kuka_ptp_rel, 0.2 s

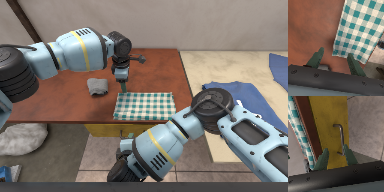R joints 96 -7 -124 106 -156 98 35, 386 53 786, 75 -2 -66, -66 -9 -75, 41. L joints 113 13 -100 63 93 -79 -41, 614 90 905, 3 0 -100, -100 1 -3, 65. Torso joints 436. Base. Head 0 50. Camera 175 0 1343, 64 0 -77, 0 -100 0

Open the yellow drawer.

R: PTP_REL {A1 -2.50, A2 -1.15, A3 -1.16, A4 -2.39, A5 -2.27, A6 0.70, A7 3.85}
L: PTP_REL {A1 0.06, A2 0.02, A3 0.04, A4 -0.01, A5 0.01, A6 -0.04, A7 -0.04}
